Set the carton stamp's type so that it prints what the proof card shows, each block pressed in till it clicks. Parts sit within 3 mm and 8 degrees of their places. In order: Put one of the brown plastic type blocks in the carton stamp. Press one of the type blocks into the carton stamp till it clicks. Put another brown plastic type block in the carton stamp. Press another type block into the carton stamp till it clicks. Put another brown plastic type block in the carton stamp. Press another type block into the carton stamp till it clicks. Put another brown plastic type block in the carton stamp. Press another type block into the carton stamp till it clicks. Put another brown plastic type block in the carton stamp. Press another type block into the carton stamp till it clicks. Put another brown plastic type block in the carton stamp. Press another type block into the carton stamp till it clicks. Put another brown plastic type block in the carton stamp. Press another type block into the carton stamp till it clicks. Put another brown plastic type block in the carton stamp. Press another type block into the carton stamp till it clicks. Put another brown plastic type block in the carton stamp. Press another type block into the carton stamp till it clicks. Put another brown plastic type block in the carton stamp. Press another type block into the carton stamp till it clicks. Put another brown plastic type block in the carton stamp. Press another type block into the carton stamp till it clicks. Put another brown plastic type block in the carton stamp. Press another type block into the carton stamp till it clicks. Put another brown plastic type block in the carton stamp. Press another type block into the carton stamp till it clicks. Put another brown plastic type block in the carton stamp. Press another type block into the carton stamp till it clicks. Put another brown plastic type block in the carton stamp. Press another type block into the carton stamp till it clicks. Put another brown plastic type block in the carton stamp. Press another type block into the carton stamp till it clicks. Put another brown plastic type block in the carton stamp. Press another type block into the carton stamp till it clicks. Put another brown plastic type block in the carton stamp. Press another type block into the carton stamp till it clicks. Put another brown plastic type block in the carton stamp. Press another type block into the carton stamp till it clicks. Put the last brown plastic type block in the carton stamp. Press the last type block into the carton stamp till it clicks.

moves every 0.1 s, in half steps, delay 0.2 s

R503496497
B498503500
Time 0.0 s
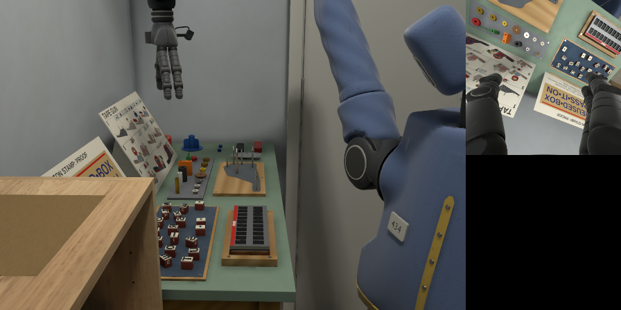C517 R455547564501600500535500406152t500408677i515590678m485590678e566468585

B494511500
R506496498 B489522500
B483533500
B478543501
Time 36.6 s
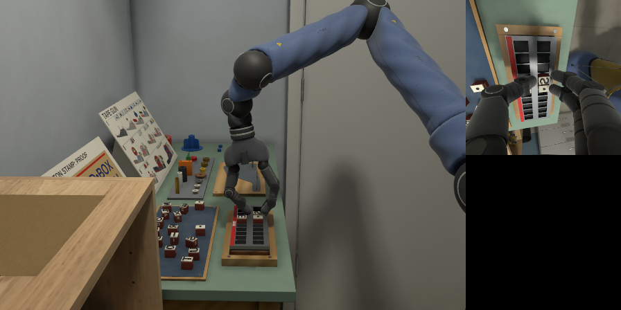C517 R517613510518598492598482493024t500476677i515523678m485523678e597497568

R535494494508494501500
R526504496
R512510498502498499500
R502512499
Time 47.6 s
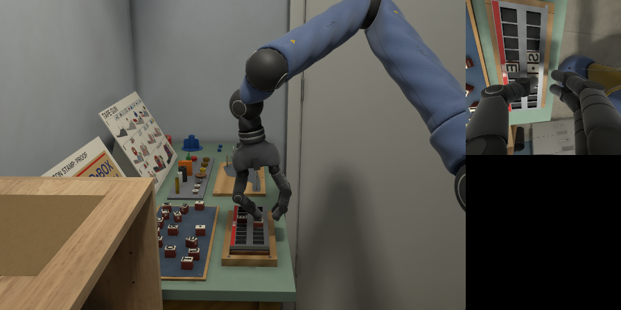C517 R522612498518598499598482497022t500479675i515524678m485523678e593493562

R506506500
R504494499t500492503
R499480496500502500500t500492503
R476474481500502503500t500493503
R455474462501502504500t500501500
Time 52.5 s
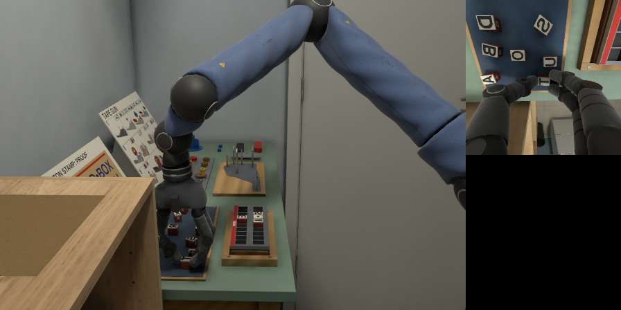C517 R477623465506600500600494492018t500479676i515519678m485520677e553500535

Ri500494498
hold
R502494499
R502484499
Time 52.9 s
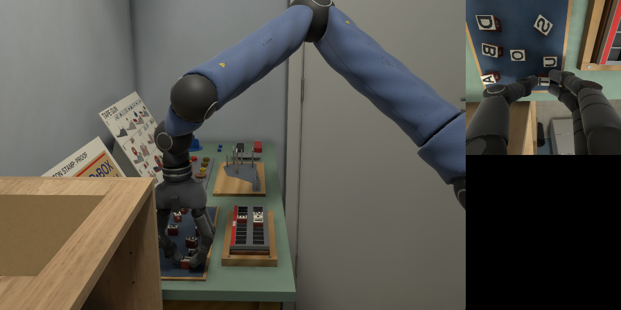C517 R477623465506600500600494492017t500480676i515519678m485519678e553500535

R503470500
R507450502
R514436507502498499500
R534438521505498496500
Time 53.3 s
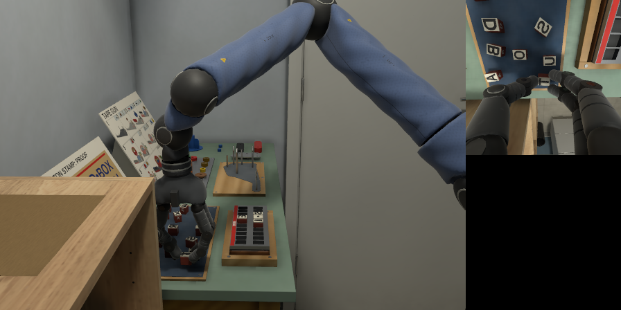C517 R477618466506600500600494492017t500480676i515519678m485519678e555497535

R555450534505498493500e538482523
R567468545503498495500e541494542
R574486550505498493500e542500546
R577496553505498493500
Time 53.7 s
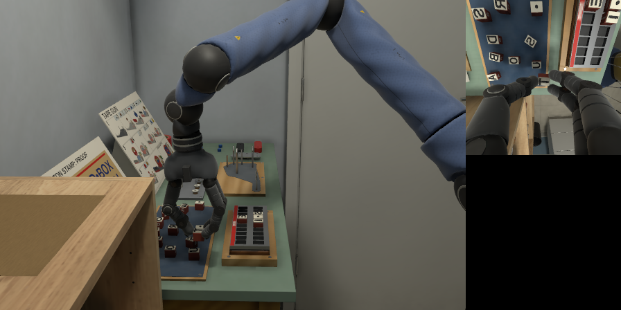C517 R487607473508600502599492494017t500480676i515519678m485519678e564493540

R577498550505498493500
R577498550505498493500e555478521
R577498550506496492500e556472513
R569498544508496494500e543486516
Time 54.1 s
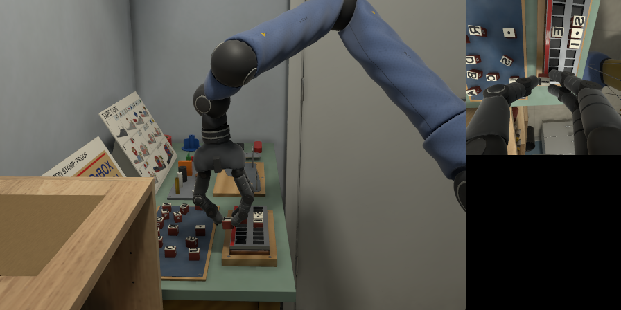C517 R503607484512599504599488495017t500480676i515519678m485519678e576491549

R555504537506498495500
R536508524503498495500
R522508513503498495500
R511504504
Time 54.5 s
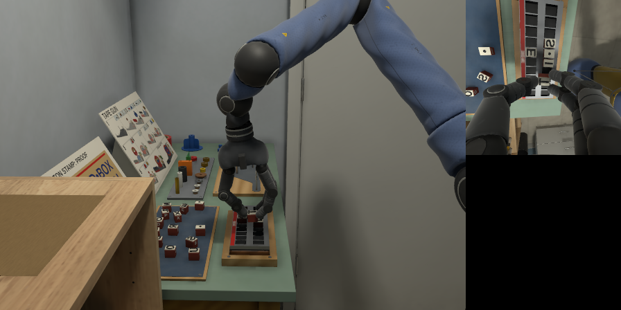C517 R515608492515599508599485497017t500480676i515519678m485519678e584490554

R506502500
hold
hold
hold
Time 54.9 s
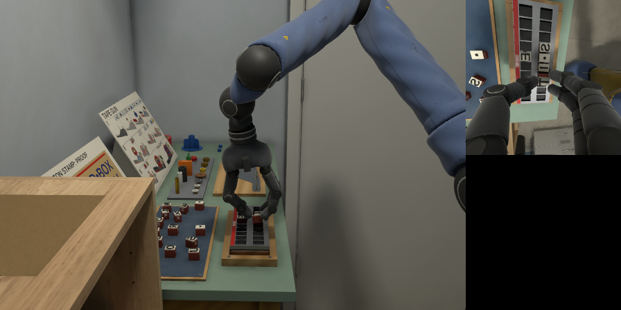C517 R516609493516598509599484497017t500480676i515519678m485519678e584490553

R503498497
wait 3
R504502499
R506508498
R506516498
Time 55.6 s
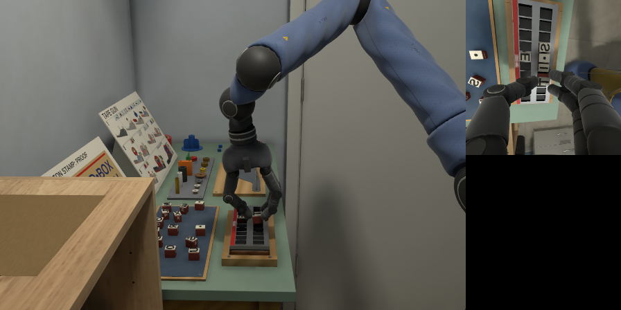C517 R516610493516598509599484497017t500480676i515519678m485519678e583490553

R503518497
R502516499
R502508499
R500502497
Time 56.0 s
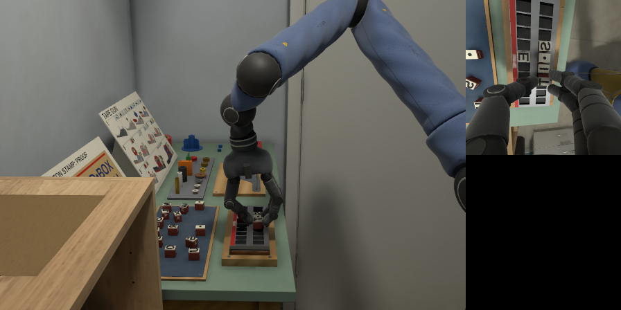C517 R516614492517598509599484497017t500480676i515519678m485519678e582492554

R499500496
R499500496
R502500499
hold
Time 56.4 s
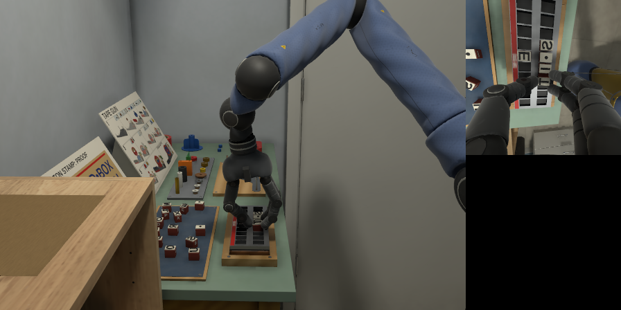C517 R516615492517598509599484497017t500480676i515519678m485519678e581492554

hold
hold
hold
hold
R502500499
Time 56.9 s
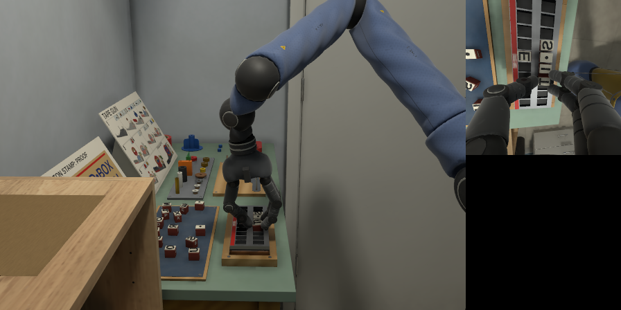C517 R516615492517598509599484497017t500480676i515519678m485519678e581492554

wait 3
Rt500503498i500497499m500497499
Rt500499500i500499500m500499500
Rt500498500i500501500m500502500
Rt500498500i500503500m500503500
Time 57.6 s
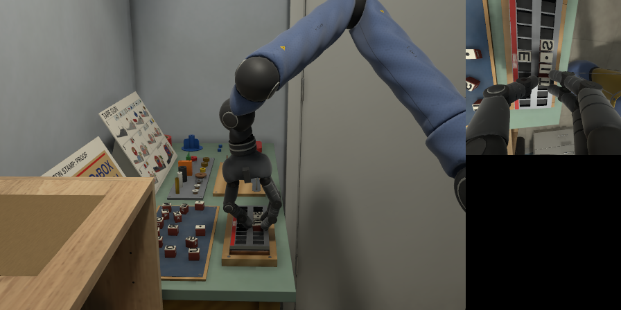C517 R516615492517598509599484497018t500479676i515520678m485520678e580493554

Rt500498500
R502498499
R502490499498500501500i500501500
R504478499496500501500i500501500
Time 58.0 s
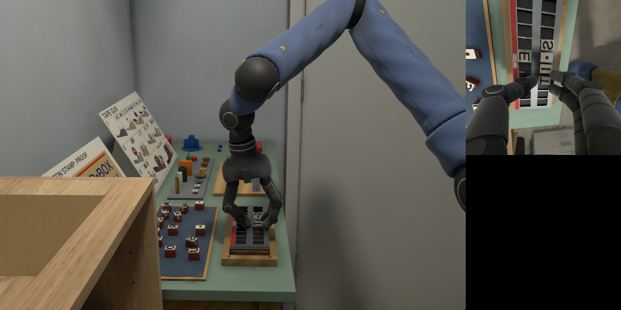C517 R516615492517598509599484497023t500477676i515522678m485522678e580493554

R514472501493500498500e524498516
R528474502489502496500t500499500e540490516
R534484503489502496500m500501500e542494519
R532496504492502496500e529508525
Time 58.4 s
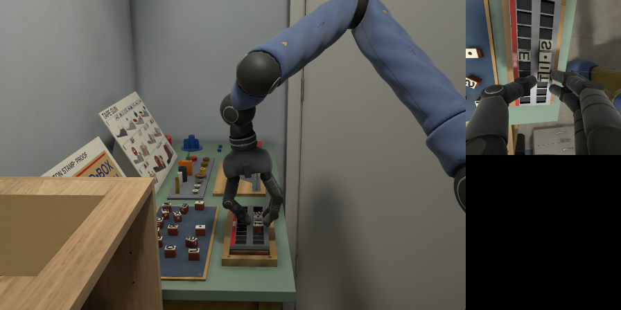C517 R517612492517598505598483497024t500476676i515523678m485523678e586491556

R523506502
R508512501
R500512497500500500500
R499514498t500498501
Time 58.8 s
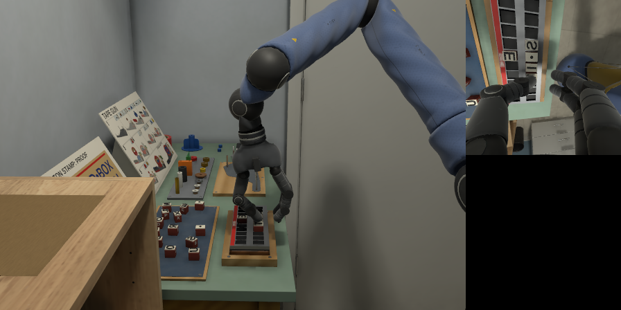C517 R523612493519598500598481497025t500476676i515523678m485523678e590492560

hold
R503510500t500495502
Rt500494503
Rt500493503
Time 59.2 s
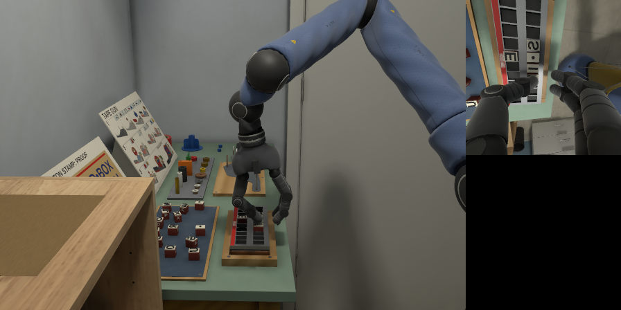C517 R522612493518598500598482497022t500479674i515523678m485523678e590493560

Rt500492504
R504502499499504498500t500491504
R503488500500508500500
R486478499501514502500t500491504
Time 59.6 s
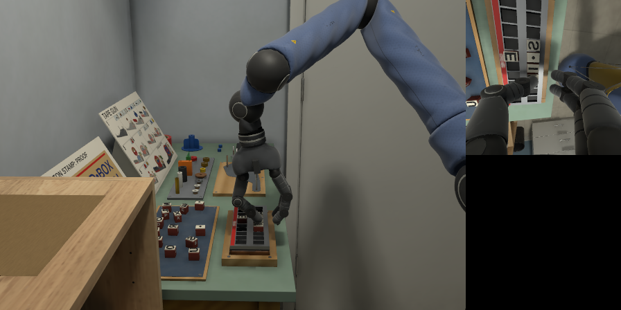C517 R522612493518598500598482497022t500479675i515523678m485523678e591493561

R455472494500520503500
R430478492501522504500t500502499
R414488492501524504500t500505498
R407494490501524507500
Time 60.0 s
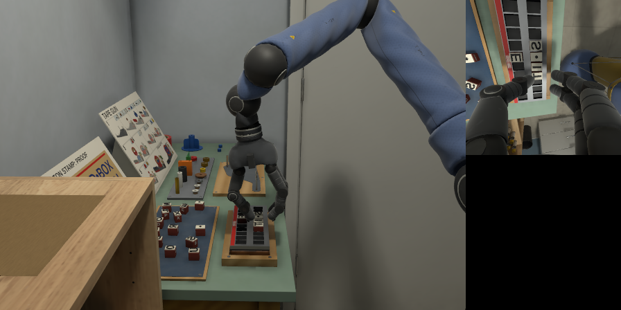C517 R515608492516599497598484485031t500470679i515523678m485523678e588492558

R404496489501524507500
R406500491502524509500
R406506491502524509500
R418518491502524509500
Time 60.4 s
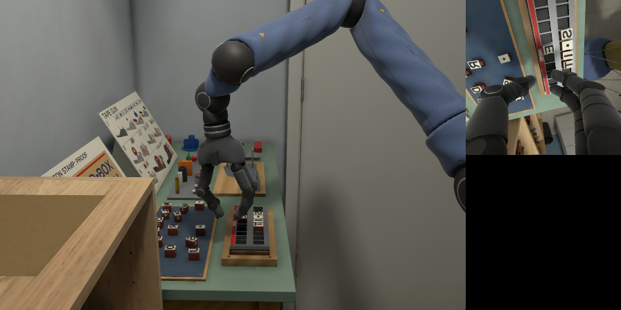C517 R495608491512599496594487468027t500474677i515523678m485523678e576492550

R438528492502524509500
R463530497504522507500
R485526497502516506500
R497516497500510506500
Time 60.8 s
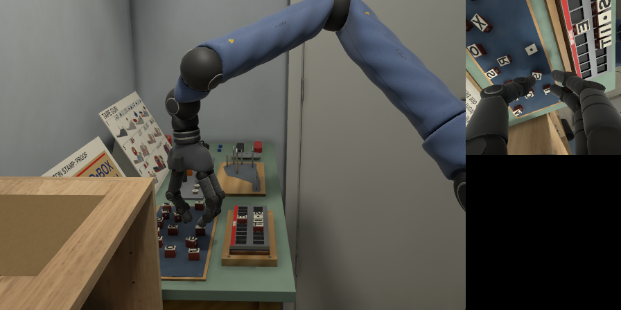C517 R479613489508600497587492452026t500474677i515523678m485523678e567495545

R502506499501506504500
R503500500
hold
R502498499
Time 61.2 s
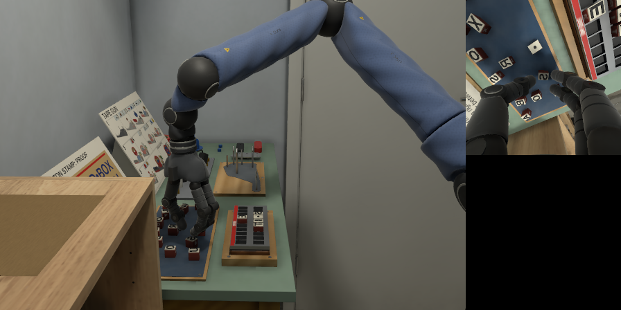C517 R477617489505600497584495446026t500474677i515523678m485523678e566497547

hold
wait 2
R502512499500502500500
R502526499
R502528499500502500500
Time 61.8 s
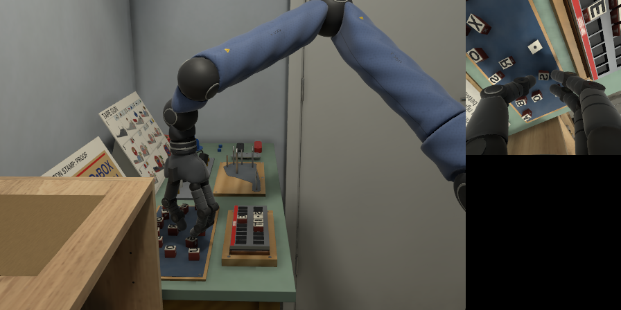C517 R477617489505600497584495446026t500474677i515523678m485523678e565497547

R503520500
R504510499
R502504499
hold
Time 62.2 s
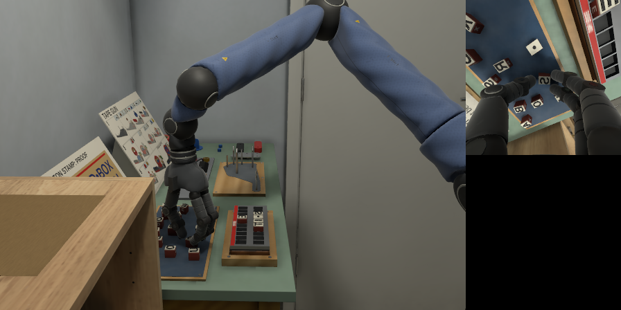C517 R477623489505600497583494445026t500474677i515523678m485523678e564500548

hold
Rt500505499i500497500m500496500
Rt500506499i500496500
Rt500506499i500496500m500496500
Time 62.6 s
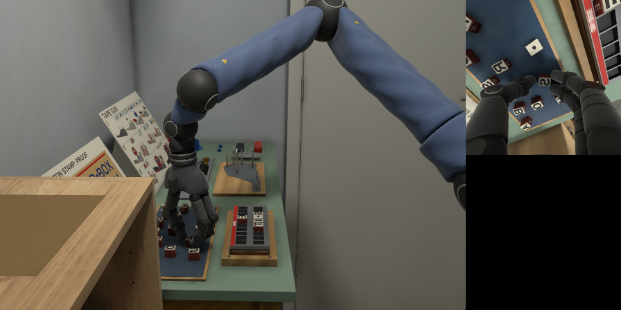C517 R477623489505600497583494445025t500475677i515523678m485523678e563500548

Rt500501500i500496500m500496500
Rt500501500i500499500m500499500
Rt500504499i500497499m500497499
Rt500508497i500496498m500495498
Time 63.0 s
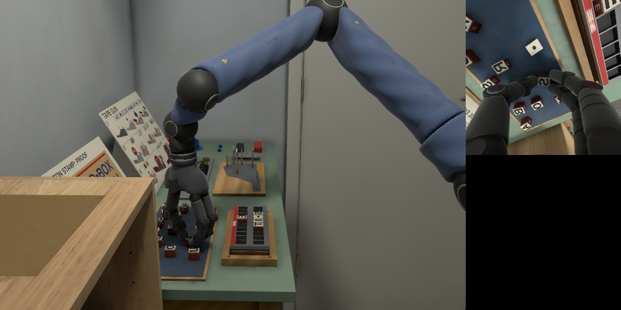C517 R477623489505600497583495445019t500478677i515520678m485520678e563500548

hold
Rt500508497i500494498m500494498
hold
hold
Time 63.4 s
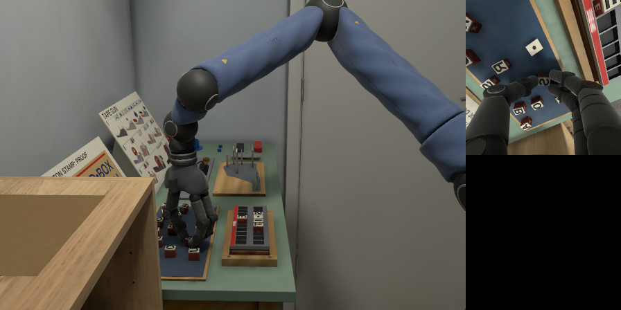C517 R477623489505600497583495445017t500480676i515520678m485520678e563500548

R504484499
R504468499
R507448502497494500500
R514436507497488500500
R534440521496482498500
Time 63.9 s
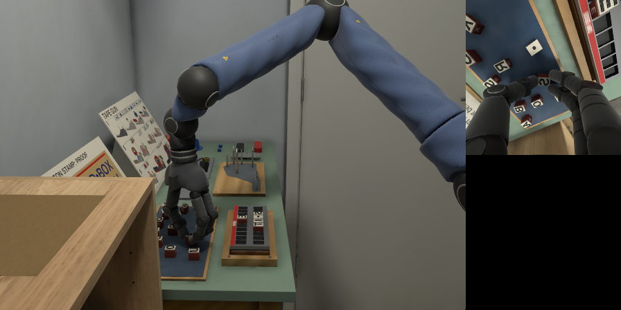C517 R477619489505600497583495445017t500480676i515520678m485520678e566498548

R557454533495478497500
R570472545495476497500
R576484549495476497500
R577494547496476495500
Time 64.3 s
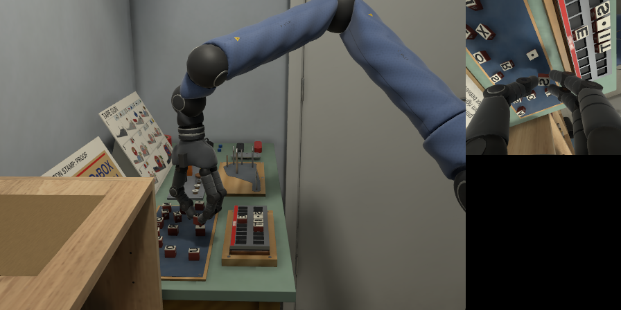C517 R485608495506600494590492458017t500480676i515520678m485520678e578495555

R577498547496476495500e554518551
R577498547496476495500
R577500547495474494500e562496526
R568500542496474493500e557472499
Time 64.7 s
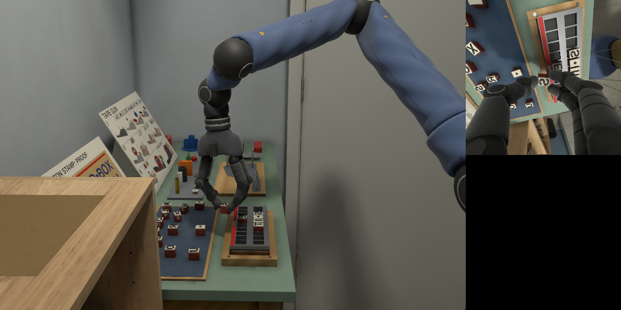C517 R501607505509599491596489474017t500480676i515520678m485520678e592498567

R555500534498476494500e543474495
R539504522499482496500
R523508515499486496500
R512506508
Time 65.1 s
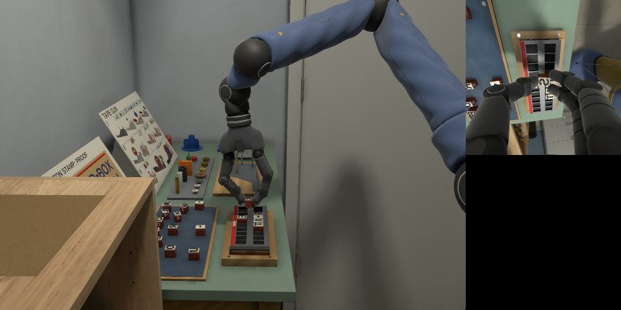C517 R514608513514598490599485492017t500480676i515520678m485520678e603494567

R506502500500496497500
R504500499
hold
hold
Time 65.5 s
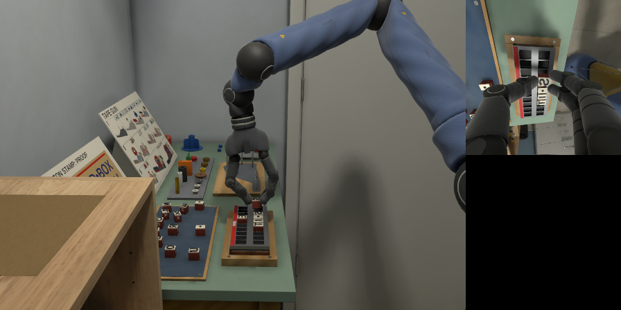C517 R516610515517598490599483498017t500480676i515520678m485520678e603494567

hold
hold
R503502497498498501500
R506506498497496500500
R506514498
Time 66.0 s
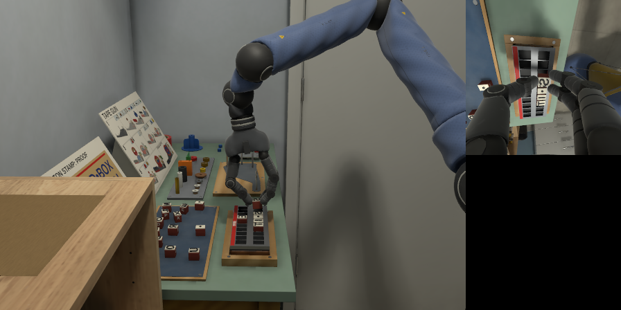C517 R517610515516598490599483498017t500480676i515520678m485520678e603494567

R504518499
R502516499
R502508499
R501502502
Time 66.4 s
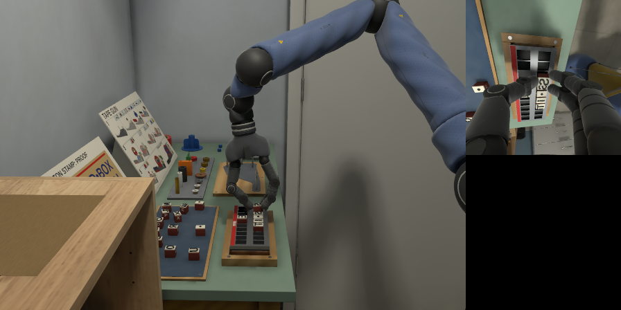C517 R517614515517598489598483500017t500480676i515520678m485520678e601496569

R498500504
R498500501
R502502499
hold
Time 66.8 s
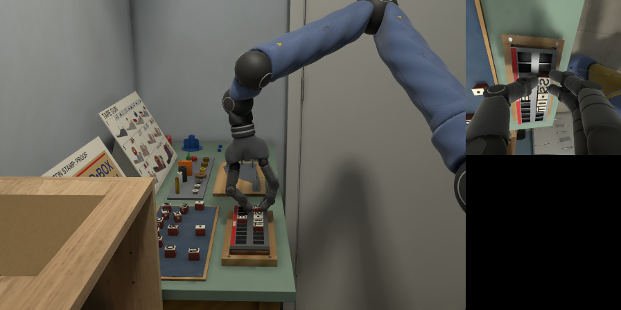C517 R517615515517598489598483500017t500480676i515520678m485520678e601497569

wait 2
Rt500504499i500497499m500497499
Rt500501500i500499500m500499500
Rt500498500i500502500m500501500
Rt500497500i500503500m500503500
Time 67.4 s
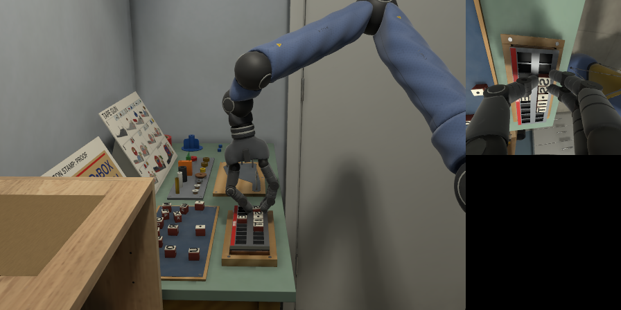C517 R517615515517598489598483500018t500480676i515520678m485520678e601497569

hold
hold
hold
hold
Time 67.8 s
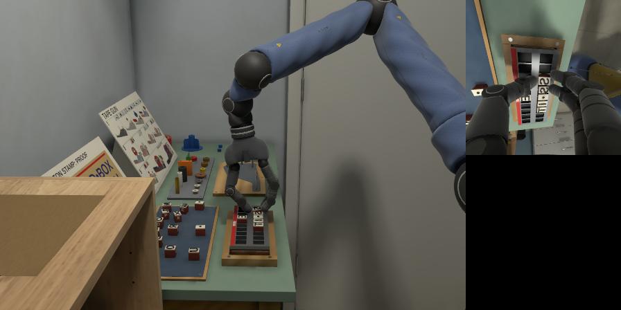C517 R516615515517598489599483500023t500477676i515523678m485523678e601497569

R503490497503500500500
R504476499506500500500t500499500
R513470497510500499500
R529472494513502500500t500499500m500501500
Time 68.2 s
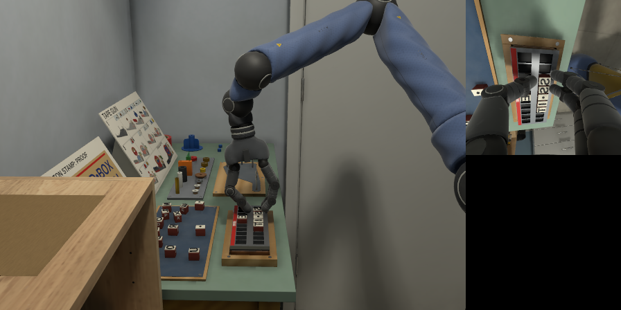C517 R517614515517598490599483499024t500477676i515523678m485523678e601495568

R535484491512502498500
R532496494509500498500
R521506497
R509512498503500500500
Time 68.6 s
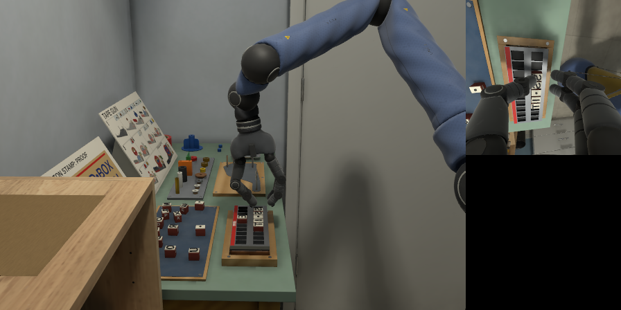C517 R522610514518598498598482497025t500476677i515523678m485524678e603490563

R502512499
R499512498t500498501
hold
R503510500t500495502
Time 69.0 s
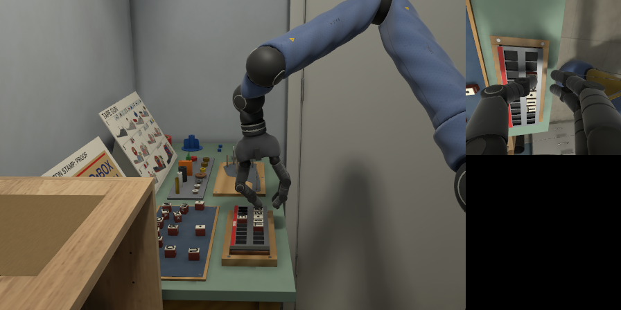C517 R523612514517599500598483497023t500478675i515523678m485524678e603490564

R504508499t500494502
Rt500493503
Rt500492503
R504500499
R503486500499502498500t500491504
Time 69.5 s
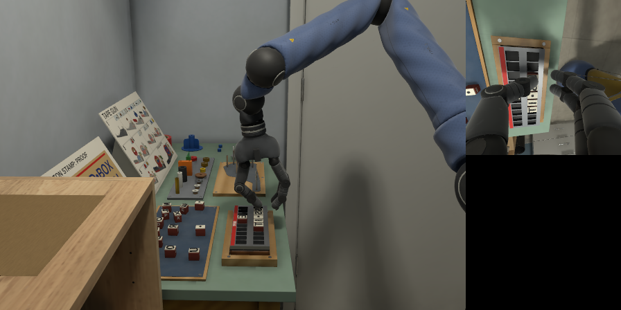C517 R523612514517599500599483497022t500479675i515523678m485524678e603491564

R487476509500504500500t500491503
R461472525500504503500t500497501
R440480538501504504500t500503499
R428490545501504504500t500505498
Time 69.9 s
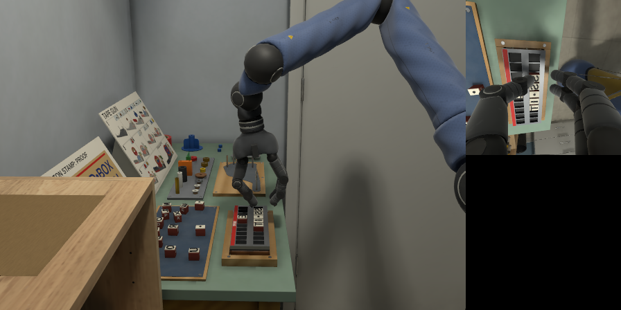C517 R519609517516599499599484495031t500470678i515523678m485524678e603489563

R424496549501504504500
R422496550501506507500
R422496550501506507500
R422496550502504506500
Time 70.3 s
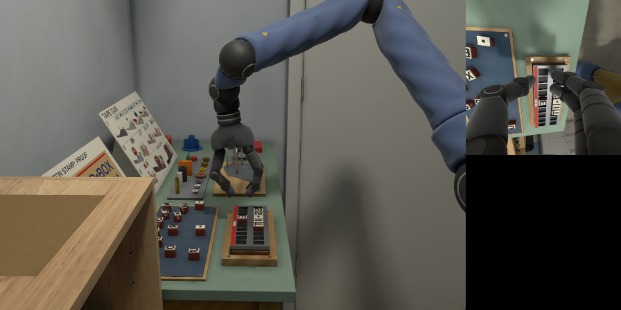C517 R502608527514599498599486491026t500475676i515523678m485524678e595490560

R422500548502504506500
R422506548502506509500
R433516544502506509500
R449528533504504507500
